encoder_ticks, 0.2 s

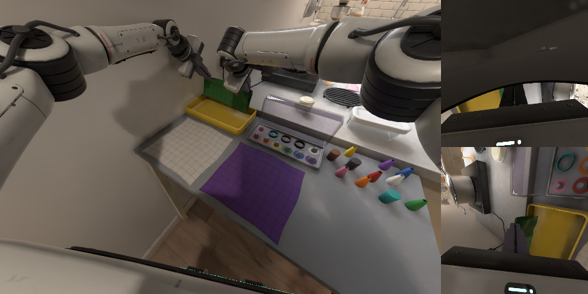R joints 109 -12 -122 46 -98 64 2, 725 9 146, 70 -18 -69, -60 39 -70, 3. L joints 102 20 -114 40 -63 42 -100, 805 190 147, 66 -26 -70, 63 -31 71, 4. Torso joints 337. Base. Head 10 48. Camera 147 14 424, 66 12 -74, 17 -98 0
3283,1911,664,2566,938,2771,2069,3,3214,2272,753,2502,1335,2523,913,4,337,0,0,2048,2162,2594

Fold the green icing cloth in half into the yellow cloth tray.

3276,1918,652,2575,921,2755,2084,5,3200,2262,756,2490,1333,2503,911,5,337,0,0,2048,2162,2594
